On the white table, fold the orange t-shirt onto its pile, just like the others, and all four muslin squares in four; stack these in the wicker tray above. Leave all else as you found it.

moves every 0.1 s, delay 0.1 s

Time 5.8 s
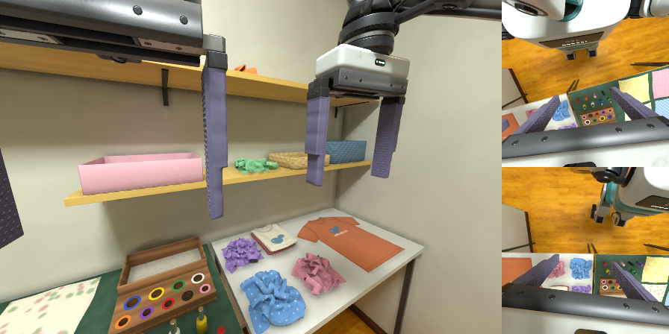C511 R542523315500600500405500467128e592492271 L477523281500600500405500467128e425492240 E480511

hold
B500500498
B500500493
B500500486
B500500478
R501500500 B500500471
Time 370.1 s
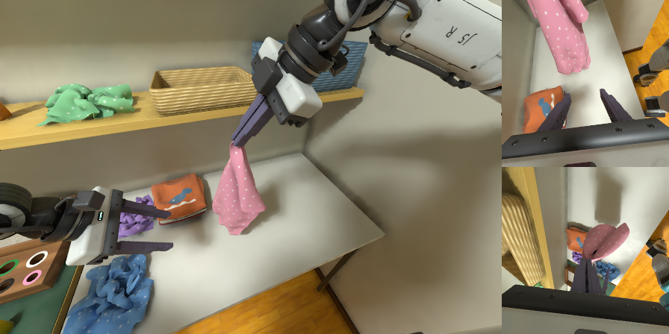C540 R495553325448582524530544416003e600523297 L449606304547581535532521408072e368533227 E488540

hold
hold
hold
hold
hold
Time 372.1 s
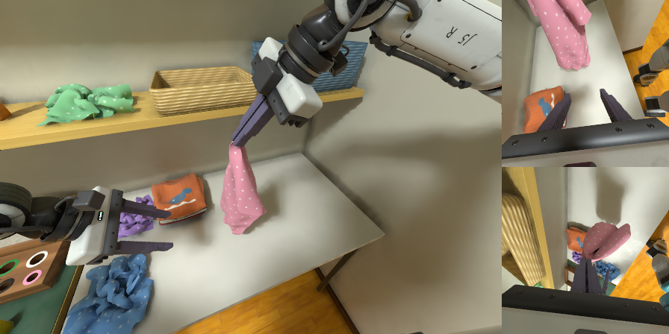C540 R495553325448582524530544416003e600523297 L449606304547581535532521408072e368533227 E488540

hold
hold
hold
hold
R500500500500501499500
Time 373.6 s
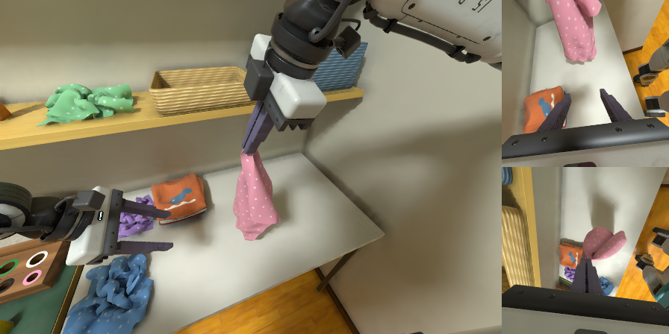C540 R502554320473591532531540414003e592513297 L449606304547581535532521408072e368533227 E488540

R509501492501505491500
R508501492501505490500
R508501492501504490500
R508500492502504491500e489483494
R507500494501503493500e493482491
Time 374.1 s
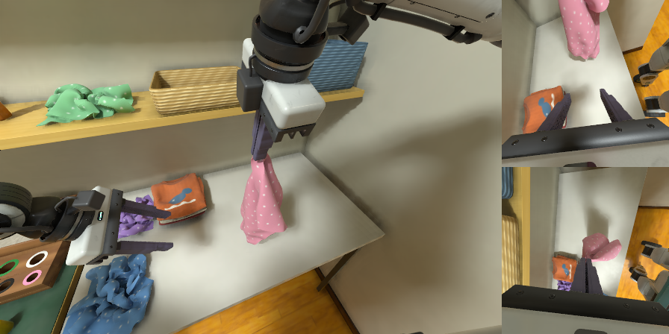C540 R506555315492593536531537412003e585506296 L449606304547581535532521408072e368533227 E488540

R505500495500502495500e495487493
R503500498
hold
R500500500500500500500
hold
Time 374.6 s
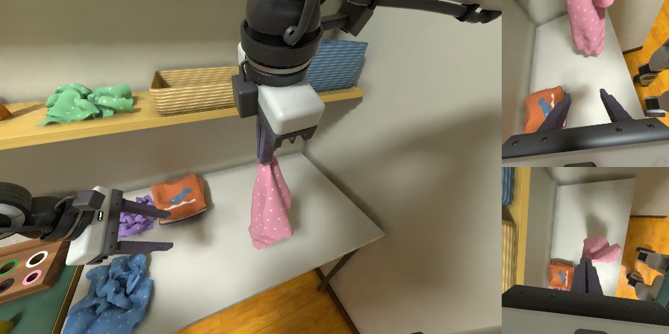C540 R509555313500593537530535411003e583500294 L449606304547581535532521408072e368533227 E488540

hold
hold
hold
hold
hold
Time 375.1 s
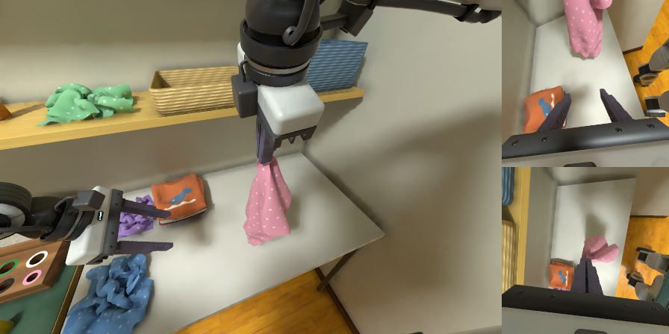C540 R509555313500593537530535412003e583500294 L449606304547581535532521408072e368533227 E488540

hold
hold
hold
hold
hold
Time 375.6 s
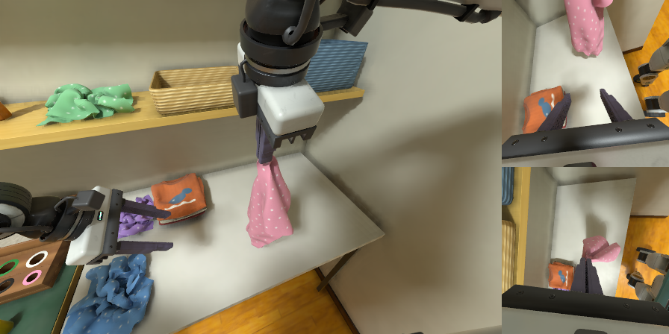C540 R509555313500593537530535412003e583500294 L449606304547581535532521408072e368533227 E488540

hold
hold
hold
hold
hold
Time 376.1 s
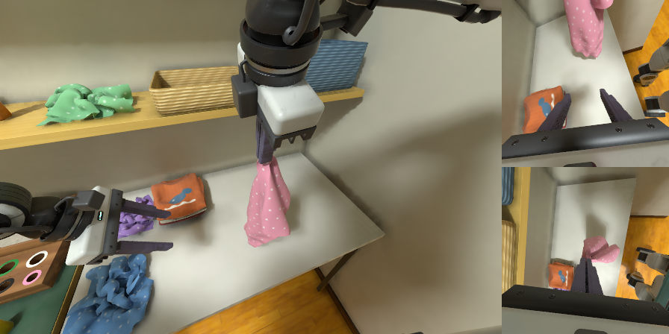C540 R509555313500593537530535412003e583500294 L449606304547581535532521408072e368533227 E488540

hold
hold
hold
hold
hold
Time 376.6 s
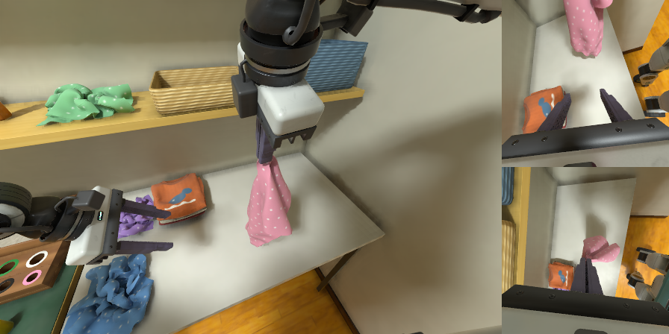C540 R509555313500593537530535412003e583500294 L449606304547581535532521408072e368533227 E488540

hold
hold
hold
hold
hold
